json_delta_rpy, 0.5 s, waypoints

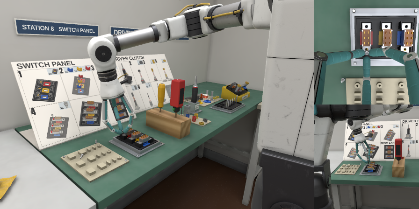R 523 -184 52, -4 -24 -97, -79 60 -12, 7, tips 0 -11 199, 10 6 199, -7 4 198. Camera 32 340 377, 52 -80 -30, -83 -55 4

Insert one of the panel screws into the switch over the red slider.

{"arm": {"position": {"x": 0.3, "y": -1.3, "z": -7.5}, "rotation": {"roll": -2.7, "pitch": 0.2, "yaw": 0.0}, "grip": 0.03, "thumb": {"thumb_x": 0.0, "thumb_y": 1.7, "thumb_z": -0.5}, "index": {"index_x": -1.1, "index_y": -1.8, "index_z": -0.7}, "middle": {"middle_x": 0.1, "middle_y": 0.1, "middle_z": -0.1}}}
